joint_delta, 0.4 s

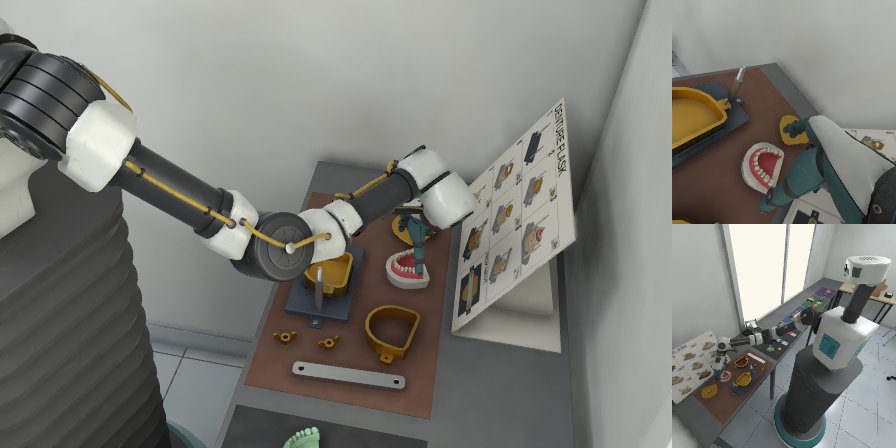R joints 26 37 62 64 -73 -59, 500 -459 74, 0 0 -100, 78 63 0, 96, tips 15 -11 123, 24 105 125, 6 105 125, -10 40 66, -21 39 60. Torso joints 445. Base. Camera -434 -822 999, 65 37 -66, 52 -85 4

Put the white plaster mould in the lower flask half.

R519495465505490450500t500501501i500500500m500500501r500500500l500500500 B500500500
